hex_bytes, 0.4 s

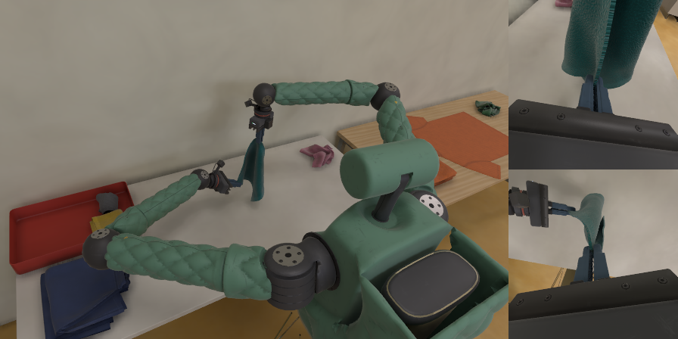R 91 808 1149, 0 100 0, 57 0 82, 4. L 16 1042 1122, 78 45 43, 48 0 -88, 3. Base. Camera 1990, 6 65 76, 100 -9 0

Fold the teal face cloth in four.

7E680480D7FC7FE7D5F778058107D57FB7D07FAFED800800800
